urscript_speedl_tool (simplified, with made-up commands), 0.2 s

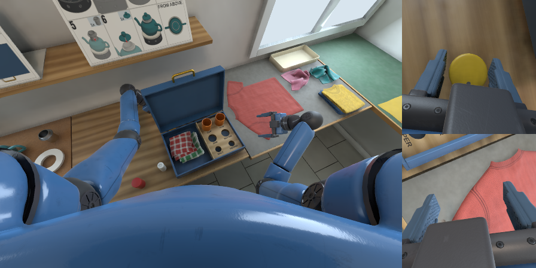R 312 654 381, -53 78 35, -8 -45 89, 93. L -235 736 532, 61 79 2, 4 0 -100, 61. Base. Head 0 63. Camera 783, 0 89 45, 100 0 0

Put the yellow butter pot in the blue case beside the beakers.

right: speedl(in_tool([0.000, 0.000, 0.000, 0.00, 0.00, 0.00]), a=5)
right: rq_move(4)
left: speedl(in_tool([-0.003, -0.001, -0.002, 0.00, 0.00, 0.00]), a=5)
left: rq_move(102)
set_base([0.000, 0.000, 0.00])
set_head([0.00, 0.00])
